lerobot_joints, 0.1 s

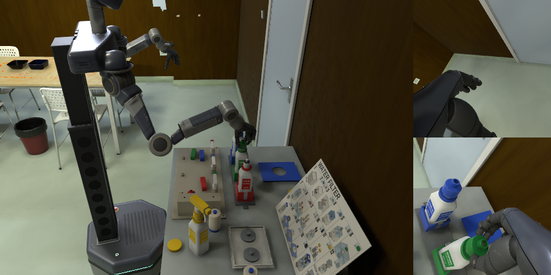R joints 51 48 -52 76 50 -72 -22, 588 -306 201, 0 -1 -100, 92 40 0, 32, tips 15 23 125, 24 70 125, 6 69 126, -10 40 66, -21 39 60. L joints 94 65 -70 107 46 -86 37, 412 499 313, 0 0 -100, -79 -62 0, 96, tips 15 12 123, 21 -106 124, 4 -106 125, -13 -107 122, -28 -104 102. Torso joints 667. Base. Camera 104 -1419 986, 23 82 -53, 96 -27 0
{"right_j1.pos": 50.5, "right_j2.pos": 47.8, "right_j3.pos": -51.7, "right_j4.pos": 76.1, "right_j5.pos": 50.2, "right_j6.pos": -71.7, "right_j7.pos": -21.9, "right_grip.pos": 34, "right_thumb_x.pos": 15.2, "right_thumb_y.pos": 22.5, "right_thumb_z.pos": 124.7, "right_index_x.pos": 24.0, "right_index_y.pos": 70.3, "right_index_z.pos": 125.3, "right_middle_x.pos": 6.0, "right_middle_y.pos": 69.2, "right_middle_z.pos": 126.1, "right_ring_x.pos": -9.6, "right_ring_y.pos": 39.9, "right_ring_z.pos": 66.2, "right_little_x.pos": -21.0, "right_little_y.pos": 39.3, "right_little_z.pos": 59.7, "left_j1.pos": 93.6, "left_j2.pos": 65.2, "left_j3.pos": -69.5, "left_j4.pos": 106.6, "left_j5.pos": 46.1, "left_j6.pos": -86.2, "left_j7.pos": 37.4, "left_grip.pos": 100, "left_thumb_x.pos": 15.1, "left_thumb_y.pos": 12.1, "left_thumb_z.pos": 123.1, "left_index_x.pos": 21.1, "left_index_y.pos": -105.7, "left_index_z.pos": 124.2, "left_middle_x.pos": 4.0, "left_middle_y.pos": -106.2, "left_middle_z.pos": 125.3, "left_ring_x.pos": -12.5, "left_ring_y.pos": -106.9, "left_ring_z.pos": 121.5, "left_little_x.pos": -28.1, "left_little_y.pos": -104.4, "left_little_z.pos": 102.2, "t1.pos": 667.4, "forward.pos": 0.0, "left.pos": 0.0, "turn_left.pos": 0.0}

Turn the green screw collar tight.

{"right_j1.pos": 50.6, "right_j2.pos": 47.3, "right_j3.pos": -51.6, "right_j4.pos": 76.2, "right_j5.pos": 49.5, "right_j6.pos": -71.5, "right_j7.pos": -20.9, "right_grip.pos": 19, "right_thumb_x.pos": 15.2, "right_thumb_y.pos": 24.2, "right_thumb_z.pos": 124.1, "right_index_x.pos": 23.9, "right_index_y.pos": 68.7, "right_index_z.pos": 125.2, "right_middle_x.pos": 6.0, "right_middle_y.pos": 67.7, "right_middle_z.pos": 125.4, "right_ring_x.pos": -9.6, "right_ring_y.pos": 39.9, "right_ring_z.pos": 66.2, "right_little_x.pos": -21.3, "right_little_y.pos": 39.3, "right_little_z.pos": 59.3, "left_j1.pos": 93.7, "left_j2.pos": 65.2, "left_j3.pos": -69.5, "left_j4.pos": 106.7, "left_j5.pos": 46.1, "left_j6.pos": -86.2, "left_j7.pos": 37.5, "left_grip.pos": 100, "left_thumb_x.pos": 15.1, "left_thumb_y.pos": 12.1, "left_thumb_z.pos": 123.1, "left_index_x.pos": 21.1, "left_index_y.pos": -105.7, "left_index_z.pos": 124.2, "left_middle_x.pos": 4.0, "left_middle_y.pos": -106.2, "left_middle_z.pos": 125.3, "left_ring_x.pos": -12.5, "left_ring_y.pos": -106.9, "left_ring_z.pos": 121.5, "left_little_x.pos": -28.1, "left_little_y.pos": -104.4, "left_little_z.pos": 102.2, "t1.pos": 667.3, "forward.pos": -0.1, "left.pos": -0.1, "turn_left.pos": 0.0}
